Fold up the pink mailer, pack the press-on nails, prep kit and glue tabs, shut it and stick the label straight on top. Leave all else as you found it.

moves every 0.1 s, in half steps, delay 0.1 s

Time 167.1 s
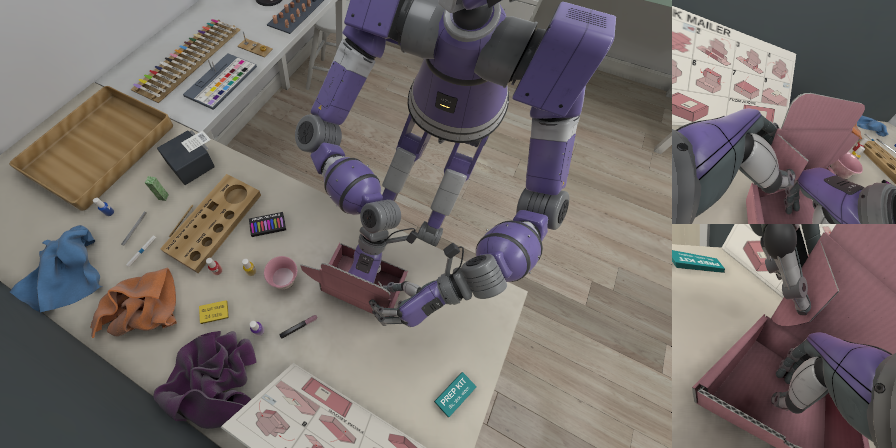C562 R516727325504600505457506410022t515529625i524566626m506566626r490541566e486680411 L521700309432561540552500586025t514472623i523431625m506431624r490459560e620689360

Ri500501500 L492500501500498500500t502497500i500503500m500502500r500500501
L492500499500498500500t502496500
L494500500t502495499i500503499m500503499
Ri500500501 L494498500t501494498i500504499m500503499r500500499
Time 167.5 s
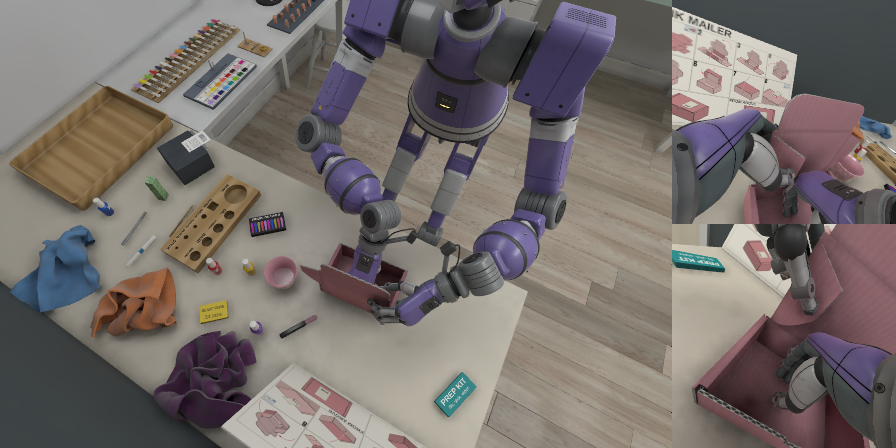C562 R516727325504600505457506410021t515529625i524566625m507565625r490541566e486680411 L520699309432562539550501587021t514470623i523433625m506433624r490459561e619690360

Rm500501501 L494498498t501493498i500505499m500504499
Lt501493499r500499498
Rm499501500 L498500498t502493499m500503500
Ri500499500m499501500 Lt501492498i499505499m500503499r500499498
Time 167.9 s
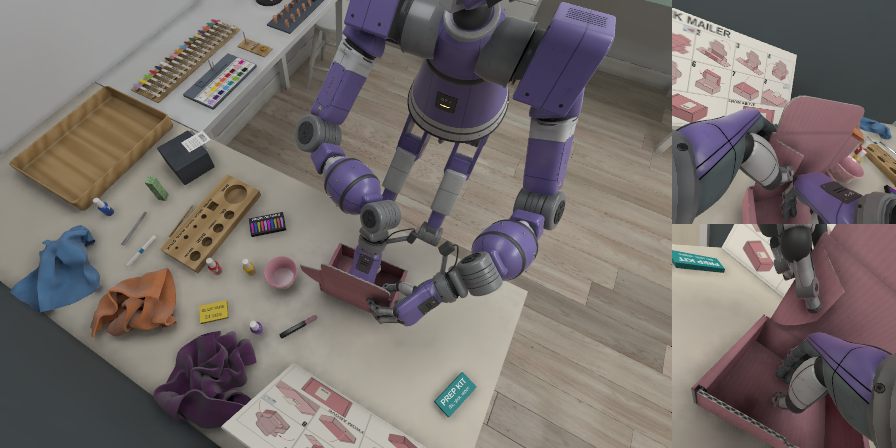C562 R516727325504600505457506410021t515529625i524566626m507565626r490541566e486680411 L519699309432562539550501587014t515466623i524436624m506437623r490458559e619690360

Lt501494499m500503500r500499498
Rm500501500 L498500498r500499498
L500500498m500503500
L502500498t500496499i500504500r500500499
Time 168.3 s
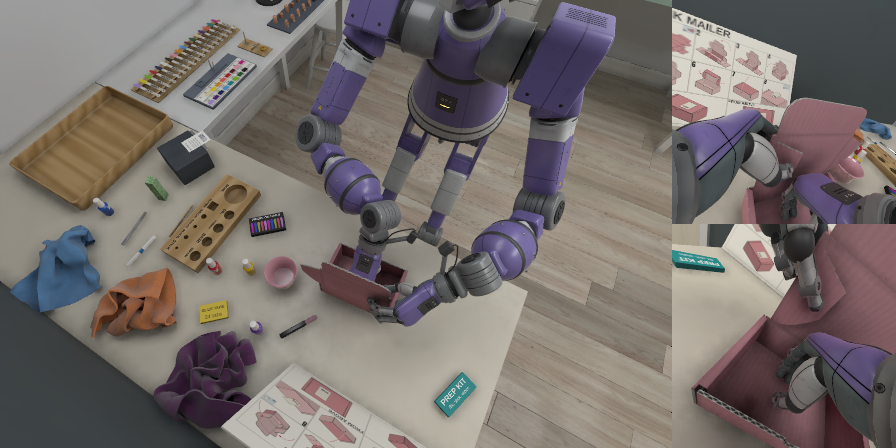C562 R516727325504600505457506410021t515529625i524566626m506565625r490541566e486680411 L519699309431561539550501587009t515462623i523439624m506439624r490457557e618690360

L506500496500500498500m500503499
L508498497t500497499i500503499m500502499
Ri499498500 L508498495t500499500i500500499m500501500
L508500495498500498500
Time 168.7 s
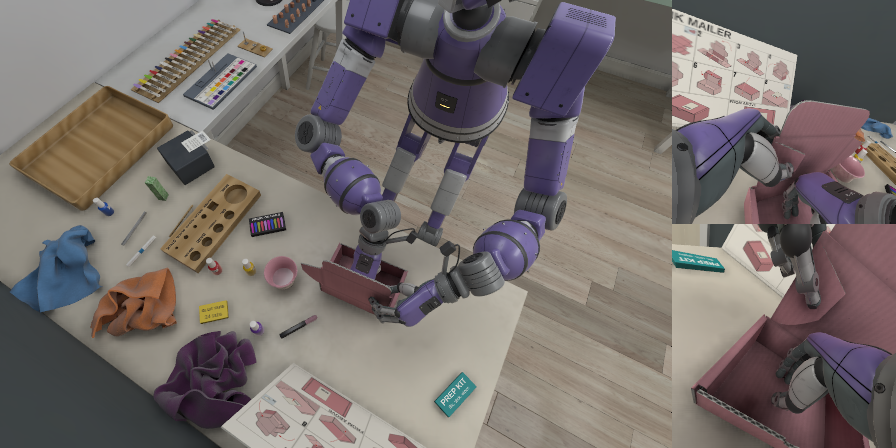C562 R516727325504600505457506410021t515529625i524566626m506564625r490541566e486680411 L520698309432562539550500587008t515462623i523440624m507440624r490457556e619689359

L510500497t500501500i500499500m500499500
L508498497500500498500t500499500
L508498495500500498500t500500499i499500500
Ri500497500 L510498495498500496500t500500499i499499499m500499499
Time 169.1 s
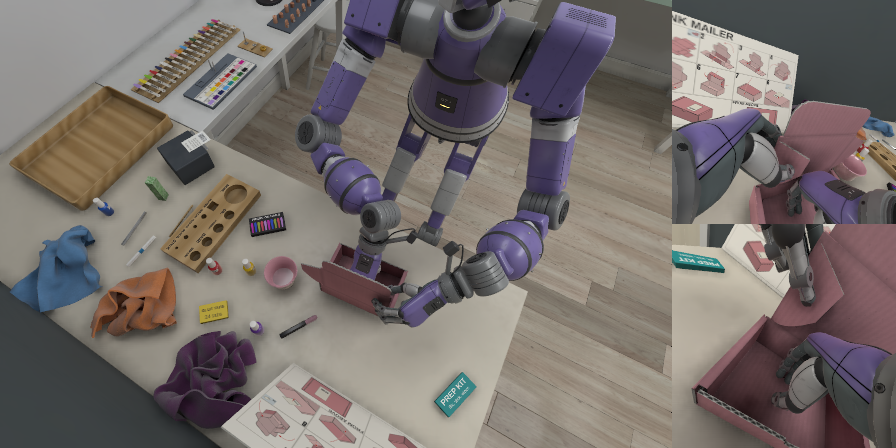C562 R516727325504600505457506410021t515529625i524566626m506565625r490541566e486680411 L522698308433563539550500587013t515465624i523437625m507438624r490457556e620689359

L517496489495502492500t500508500i500492500m500492500r500501502
L523492483491504485500t500505500i500495500m500496500r500501504
L525488480491504483500t500512501i501491501m499492501r500501505
L524488478489504483500t500512501i501492501m500492501r500501505
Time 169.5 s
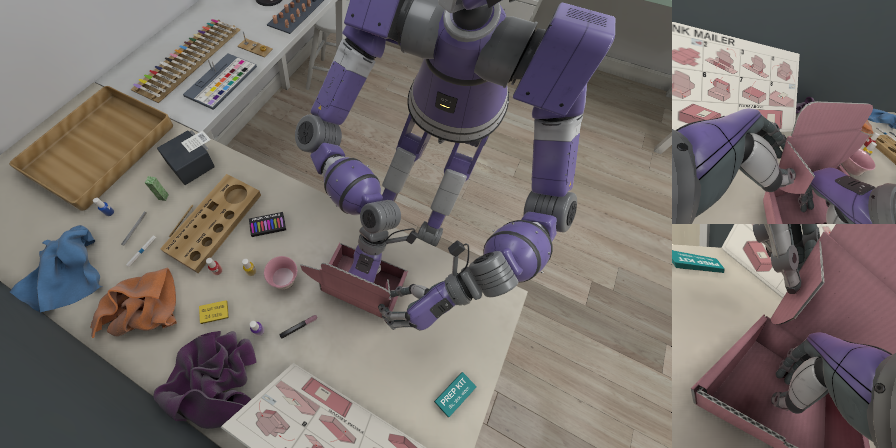C562 R516727325504600505457506410020t515529625i524565626m506564625r490541566e486680411 L527697306439570536551500586024t515471623i523431624m507433624r490458559e623687356

Rm501502501 L526484472485506479500t500509501i501494501r500501505
L526480470486508475500i500498500r500501504
Ri499497499 L517488481491506483500m500499500r500501503
Rm500502500 L507496492
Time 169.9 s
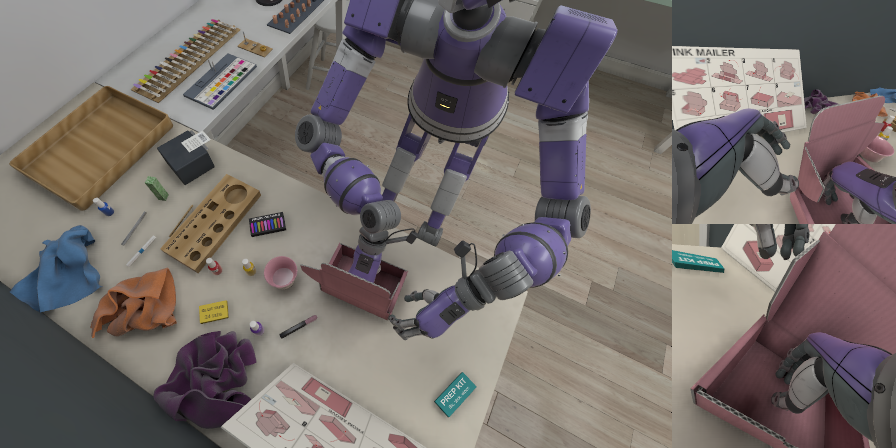C562 R516727325504600505457506410020t515529625i524565626m507564626r490541566e486680411 L533693300452582531555500583041t514481624i524425625m507425625r490459565e625681349

Ri499497499 L500500498
hold
hold
hold
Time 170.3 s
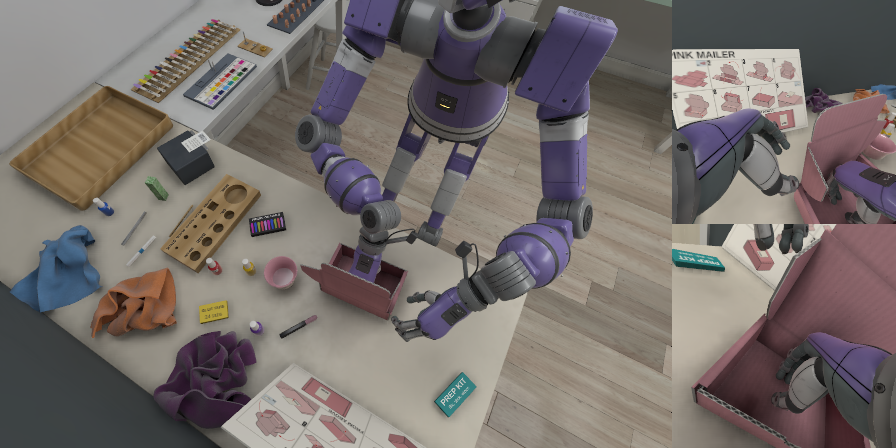C562 R516727325504600505457506410019t515529625i523562624m507564624r490541566e486680411 L533693300453583531556500583041t514481624i523425625m507425625r490460566e625680348

Ri500501501m500503502
Ri500503501
Ri501504502
R500514506i501505502m500504503 L502502500t501498500i500501500m500502500
R499502508i501506502 L528500506498506496500t501496500m500501500
R501484510i501507502 L559498512494512494500t501491499i500503500m500503499r500500498
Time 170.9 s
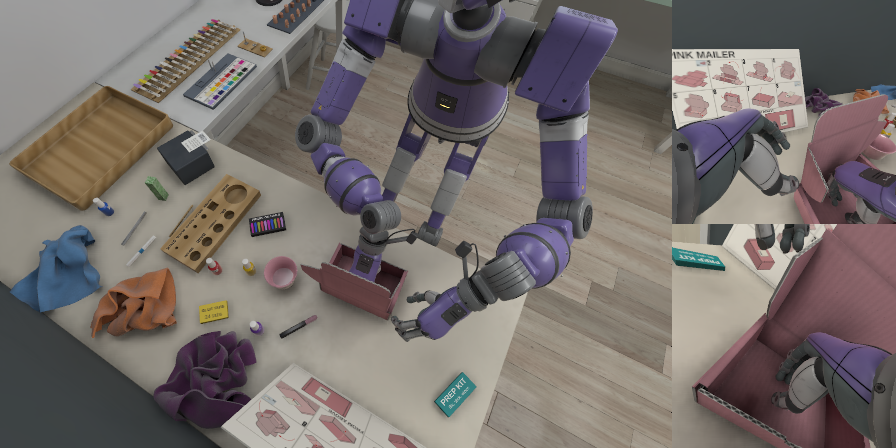C562 R516727326504600506457507410018t515529625i523560624m506564624r490541566e486680411 L533693300453583531556500583041t515481624i523425625m507425625r490460566e625680348

R505452518502494500500 L573496521493512491500t500496500i500503500m500504500r500500501
R508422527500488500500i500500499m500499500 L566498530493510489500i500501500m500502500r500500501
R495416540502490500500i500498499m500498499 L539506551491506483500t500494499i500503500m500504500r500500499e539494521
R479422551502494498500t500499500i500499499m500498498 L513514573490502475500t500497500i500503500m500503500r500499500e519504519
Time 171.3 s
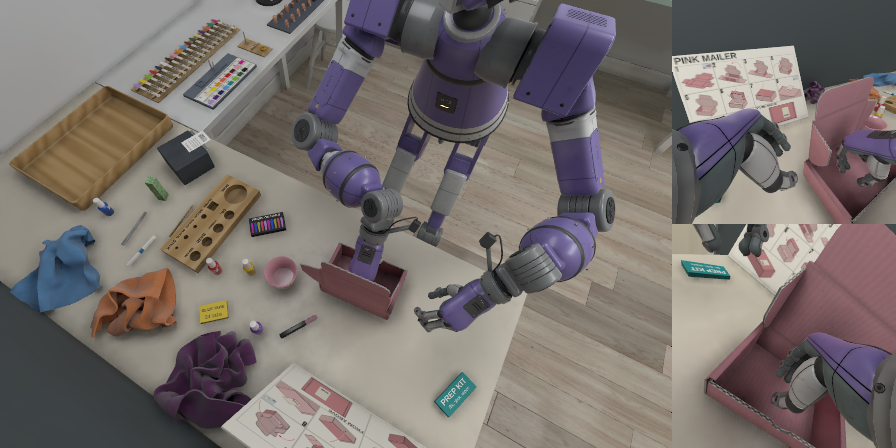C562 R517717330503600507461508408023t515529625i524567626m506567627r490541566e483679412 L547693304461587530562501578032t515475624i523428625m507429625r490460566e638677351

R460444554499494492500t500497500i500502500m500501499 L492518588488498471500t500497500i500504500m500504500r500500501
R447466547495490486500t500498500i500501500m500501499 L480520587486494471500t500499501i500504501m500504501r500500501
R441482538493486482500t500495500i500504500m500504500e441476574 L455522573486492473500i500504500
R442492530493486482500t500498500i500501500m500502500e447472575 L432522556488492475500t500498500i500501500m500501500
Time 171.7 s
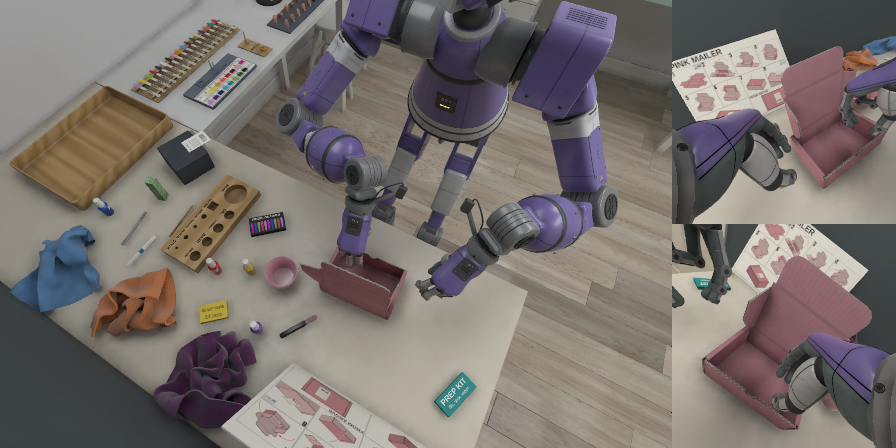C562 R509704340508600505467508406024t515527625i524567625m506567625r490541566e473675422 L548697321479595521560496580024t515472624i523432625m507433625r490460566e638680354

R442496528493486482500t500495500i500505500m500505500 L417520543489492477500t499500500i500502500m500501500
R440494528493486482500t500499500i500501500m500501500 L409520536489492477500
R440494528493486480500t500494500i500506500m500506500 L408520534491492479500
R440494528491486479500t500499500i500501500m500501500 L410524532491492481500
